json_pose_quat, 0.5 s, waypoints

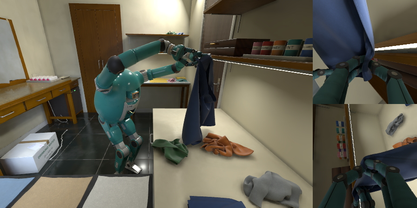R 686 -65 1296, 94 6 -33, -32 -9 -94, 0, tips 0 -3 145, 12 8 145, -12 3 146. L 720 55 1296, 87 -47 -14, 48 76 43, 0, tips 0 12 145, 12 -2 147, -12 -3 146. Base. Camera 941 -865 1347, -51 79 -36, 84 55 1
{"right": {"position": [0.686, -0.065, 1.296], "rotation": [0.407, -0.615, 0.536, -0.411], "gripper": 0.000, "thumb": [0.000, -0.003, 0.145], "index": [0.012, 0.008, 0.145], "middle": [-0.012, 0.003, 0.146]}, "left": {"position": [0.720, 0.055, 1.296], "rotation": [0.655, 0.343, 0.673, -0.017], "gripper": 0.000, "thumb": [0.000, 0.012, 0.145], "index": [0.012, -0.002, 0.147], "middle": [-0.012, -0.003, 0.146]}, "base": [0.000, 0.000, 0.000]}

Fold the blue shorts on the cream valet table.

{"right": {"position": [0.656, -0.051, 1.262], "rotation": [0.394, -0.623, 0.555, -0.386], "thumb": [0.000, 0.024, 0.126], "index": [0.012, -0.010, 0.135], "middle": [-0.012, -0.020, 0.133]}, "left": {"position": [0.691, 0.071, 1.261], "rotation": [0.627, 0.350, 0.695, -0.023], "thumb": [0.000, -0.017, 0.128], "index": [0.012, 0.022, 0.133], "middle": [-0.012, 0.018, 0.134]}}
